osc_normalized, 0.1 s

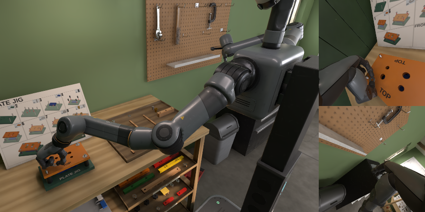R 474 -470 296, -5 -36 -93, 49 -82 29, 96, tips 17 -13 122, 29 106 123, 6 107 125, -18 107 121. L 477 745 85, 0 -1 -100, -53 -85 1, 4, tips 17 -31 108, 25 -58 109, 6 -44 68, -13 -41 60. Base. Camera -226 828 687, 64 -59 -49, -67 -74 1

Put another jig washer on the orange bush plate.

[0.000, 0.000, 0.000, 0.000, 0.000, 0.000, -1.00, 0.000, 0.000, 0.000, 0.000, 0.000, 0.000, 0.000, 0.000, 0.000, 0.000, 0.000, 0.000, 0.001, 0.000, -0.010, 0.000, 0.000, 0.000, 1.00, 0.000, 0.000, 0.000, 0.000, 0.000, 0.000, 0.000, 0.000, 0.000, 0.000, 0.000, 0.000, 0.000, 0.000, 0.000]
